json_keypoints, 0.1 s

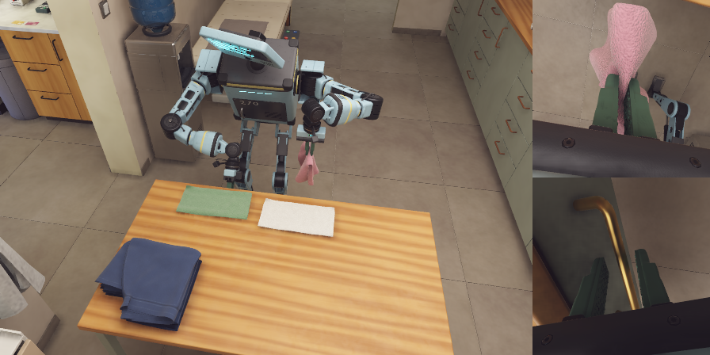R 544 -60 725, 60 0 -80, -80 1 -60, 28. L 478 283 976, 0 1 -100, 0 -100 -1, 8. Base. Camera 1740 327 2033, -71 -13 -69, -17 98 0
{"right": {"points": [471.8, -60.0, 821.1, 563.1, -60.5, 739.5, 524.3, -60.2, 710.5]}, "left": {"points": [477.2, 282.1, 1095.9, 477.6, 269.1, 975.8, 477.5, 296.8, 976.0]}, "base": [0.0, 0.0, 0.000]}

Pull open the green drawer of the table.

{"right": {"points": [477.3, -60.2, 816.7, 567.8, -60.8, 734.3, 528.7, -60.3, 705.6]}, "left": {"points": [477.2, 282.2, 1096.5, 477.6, 270.5, 976.4, 477.5, 295.3, 976.6]}, "base": [0.1, 0.2, 0.000]}
